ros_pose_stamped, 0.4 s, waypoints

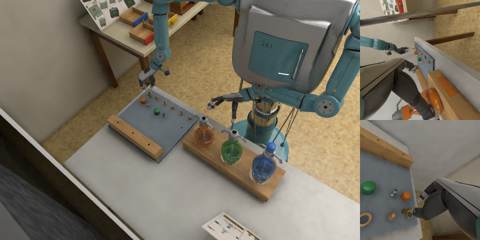R 261 -595 832, 3 -4 -100, 69 -72 5, 10, tips 15 29 124, 15 64 126, 6 43 74. L 268 -156 852, 80 -15 -57, 19 98 0, 96, tips 16 19 119, 21 -113 121, 4 -113 122. Base. Camera 970 132 1896, -46 -35 -82, -50 86 -9
right_pose: {position: {x: 0.2607, y: -0.5951, z: 0.8321}, orientation: {x: 0.928, y: 0.372, z: 0.008, w: 0.026}}
right_gripper: {position: 0.0095}
right_thumb: {thumb_x: 0.0147, thumb_y: 0.0293, thumb_z: 0.1244}
right_index: {index_x: 0.0153, index_y: 0.0643, index_z: 0.1257}
right_middle: {middle_x: 0.0064, middle_y: 0.0434, middle_z: 0.0744}
left_pose: {position: {x: 0.2677, y: -0.1558, z: 0.8524}, orientation: {x: 0.083, y: 0.883, z: -0.044, w: 0.459}}
left_gripper: {position: 0.0960}
left_thumb: {thumb_x: 0.0155, thumb_y: 0.0191, thumb_z: 0.1193}
left_index: {index_x: 0.0209, index_y: -0.1127, index_z: 0.1213}
left_middle: {middle_x: 0.0037, middle_y: -0.1131, middle_z: 0.1216}
base: {forward: 0.0000, left: 0.0000, turn_left: 0.000}

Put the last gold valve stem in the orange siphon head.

right_pose: {position: {x: 0.2624, y: -0.5954, z: 0.7989}, orientation: {x: 0.930, y: 0.367, z: 0.008, w: 0.027}}
right_gripper: {position: 0.0097}
right_thumb: {thumb_x: 0.0148, thumb_y: 0.0292, thumb_z: 0.1244}
right_index: {index_x: 0.0152, index_y: 0.0646, index_z: 0.1257}
right_middle: {middle_x: 0.0064, middle_y: 0.0433, middle_z: 0.0744}
left_pose: {position: {x: 0.2677, y: -0.1559, z: 0.8525}, orientation: {x: 0.083, y: 0.883, z: -0.044, w: 0.459}}
left_thumb: {thumb_x: 0.0154, thumb_y: 0.0191, thumb_z: 0.1193}
left_index: {index_x: 0.0213, index_y: -0.1160, index_z: 0.1192}
left_middle: {middle_x: 0.0038, middle_y: -0.1134, middle_z: 0.1217}
base: {forward: -0.0002, left: -0.0002, turn_left: 0.000}
